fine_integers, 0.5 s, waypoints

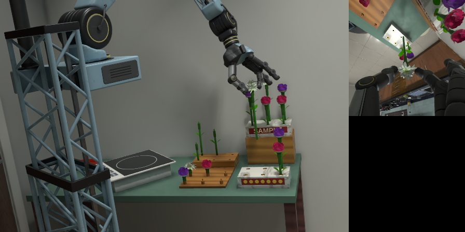R 624 -205 370, -3 -44 -90, 95 -30 11, 41, tips 0 -33 176, 30 100 174, 0 30 178, -30 101 174. Camera -715 -1321 666, 63 75 -21, 74 -66 -13
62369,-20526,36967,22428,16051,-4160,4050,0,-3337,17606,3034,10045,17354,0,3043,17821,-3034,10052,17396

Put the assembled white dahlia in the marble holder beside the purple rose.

61029,-24453,33758,26956,9028,-5511,2553,0,-2789,17500,3034,10038,17360,0,2192,17630,-3034,10061,17391
